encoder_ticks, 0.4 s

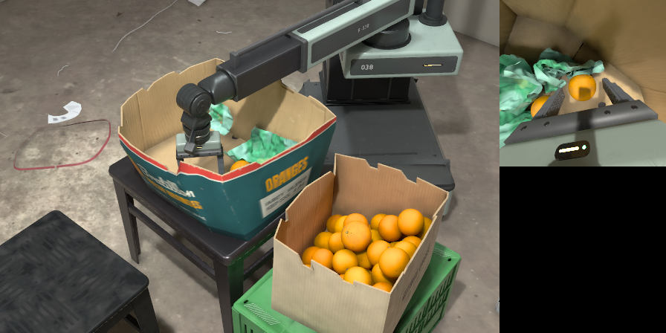R joints 49 201 0 -90 -54, 519 -548 473, 0 0 -100, 8 -100 0, 87. Torso joints 230. Camera 1711 -391 1563, -75 -2 -66, 0 100 -3
2610,201,2047,1025,1431,87,230

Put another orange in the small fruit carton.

2610,201,2047,1025,1431,87,205
